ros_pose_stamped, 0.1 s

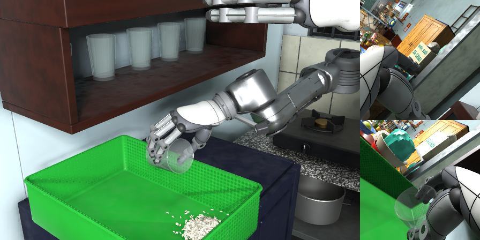R 658 403 157, 44 28 -85, 29 85 43, 56, tips 12 13 134, 26 84 136, 7 87 135, -11 85 132. L 442 524 504, 99 -2 -14, -4 -99 -13, 104, tips 9 10 133, 25 -112 135, 7 -113 135, -11 -113 131. Camera 202 975 539, 56 -74 -38, -80 -60 0
right_pose: {position: {x: 0.6576, y: 0.4034, z: 0.1571}, orientation: {x: 0.194, y: 0.943, z: 0.187, w: 0.196}}
right_gripper: {position: 0.0562}
right_thumb: {thumb_x: 0.0125, thumb_y: 0.0134, thumb_z: 0.1339}
right_index: {index_x: 0.0258, index_y: 0.0845, index_z: 0.1355}
right_middle: {middle_x: 0.0069, middle_y: 0.0870, middle_z: 0.1352}
right_ring: {ring_x: -0.0112, ring_y: 0.0848, ring_z: 0.1316}
left_pose: {position: {x: 0.4418, y: 0.5244, z: 0.5042}, orientation: {x: -0.754, y: 0.057, z: -0.653, w: 0.036}}
left_gripper: {position: 0.1037}
left_thumb: {thumb_x: 0.0088, thumb_y: 0.0099, thumb_z: 0.1331}
left_index: {index_x: 0.0249, index_y: -0.1125, index_z: 0.1348}
left_middle: {middle_x: 0.0065, middle_y: -0.1125, middle_z: 0.1353}
left_ring: {ring_x: -0.0114, ring_y: -0.1132, ring_z: 0.1313}

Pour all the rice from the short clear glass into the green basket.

right_pose: {position: {x: 0.6567, y: 0.3991, z: 0.1601}, orientation: {x: 0.246, y: 0.943, z: 0.180, w: 0.137}}
right_gripper: {position: 0.0412}
right_thumb: {thumb_x: 0.0155, thumb_y: 0.0453, thumb_z: 0.1278}
right_index: {index_x: 0.0236, index_y: 0.0663, index_z: 0.1321}
right_middle: {middle_x: 0.0065, middle_y: 0.0776, middle_z: 0.1332}
right_ring: {ring_x: -0.0112, ring_y: 0.0798, ring_z: 0.1304}
left_pose: {position: {x: 0.4417, y: 0.5242, z: 0.5042}, orientation: {x: -0.754, y: 0.057, z: -0.654, w: 0.036}}
